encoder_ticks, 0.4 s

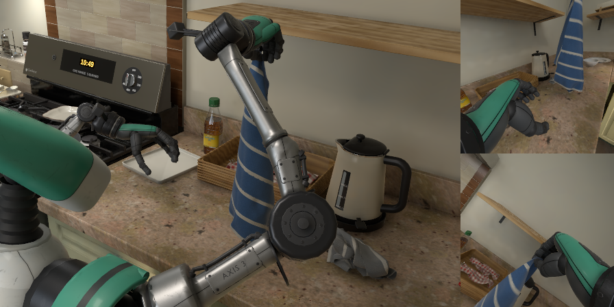R joints 132 41 -65 93 -120 79 -136, 561 -136 1401, 66 7 -75, 75 8 66, 0, tips 12 49 121, 18 55 126, 3 53 125, -12 48 122, -28 50 109. L joints 63 44 -24 99 95 -70 11, 551 117 1089, -9 -63 -77, -80 50 -32, 60, tips 15 -9 124, 21 -84 125, 4 -84 125, -13 -84 122, -27 -87 109. Torso joints 201. Base. Camera -308 -611 1638, 78 47 -42, 54 -84 4
3549,2511,1312,3106,685,2952,503,0,12,49,121,18,55,126,3,53,125,-12,48,122,-28,50,109,2767,2548,1772,3177,3133,1249,2177,60,15,-9,124,21,-84,125,4,-84,125,-13,-84,122,-27,-87,109,201,0,0,2048

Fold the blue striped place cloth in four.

3545,2531,1333,3122,720,2942,479,0,18,69,110,20,37,118,4,45,121,-12,48,122,-27,50,109,2747,2526,1762,3174,3116,1296,2335,60,15,-10,124,21,-84,125,4,-84,125,-13,-84,122,-27,-87,109,201,0,0,2048
